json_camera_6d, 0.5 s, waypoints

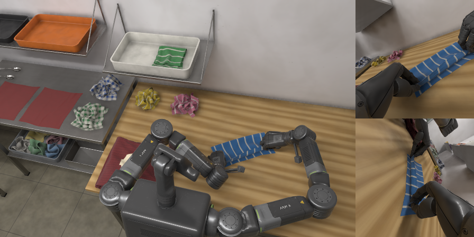R 438 141 1459, 5 34 94, -99 -9 9, 0, tips 14 45 121, 22 55 125, 4 58 126, -13 52 122, -27 54 109. L 216 207 1435, 31 33 89, 16 90 -39, 0, tips 16 -43 125, 23 -53 126, 5 -49 125, -13 -47 122, -28 -49 109. Base. Camera 1293, -10 -62 -78
{"right": {"position": [0.438, 0.141, 1.459], "rotation": [-0.120, 0.935, -0.334, -0.991, -0.094, 0.092], "gripper": 0.000, "thumb": [0.014, 0.045, 0.121], "index": [0.022, 0.055, 0.125], "middle": [0.004, 0.058, 0.126], "ring": [-0.013, 0.052, 0.122], "little": [-0.027, 0.054, 0.109]}, "left": {"position": [0.216, 0.207, 1.435], "rotation": [0.938, -0.266, -0.224, 0.162, 0.904, -0.395], "gripper": 0.000, "thumb": [0.016, -0.043, 0.125], "index": [0.023, -0.053, 0.126], "middle": [0.005, -0.049, 0.125], "ring": [-0.013, -0.047, 0.122], "little": [-0.028, -0.049, 0.109]}, "base": [0.000, 0.000, 0.000]}

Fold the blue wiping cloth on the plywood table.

{"right": {"position": [0.445, 0.143, 1.458], "rotation": [-0.121, 0.935, -0.334, -0.991, -0.095, 0.093], "gripper": 0.014, "thumb": [0.015, 0.030, 0.124], "index": [0.020, 0.064, 0.125], "middle": [0.004, 0.063, 0.125], "ring": [-0.013, 0.062, 0.122], "little": [-0.028, 0.065, 0.109]}, "left": {"position": [0.217, 0.212, 1.431], "rotation": [0.939, -0.254, -0.233, 0.130, 0.888, -0.441], "gripper": 0.003, "thumb": [0.015, -0.035, 0.124], "index": [0.021, -0.058, 0.126], "middle": [0.004, -0.059, 0.126], "ring": [-0.013, -0.059, 0.122], "little": [-0.028, -0.058, 0.110]}, "base": [0.000, 0.000, 0.000]}
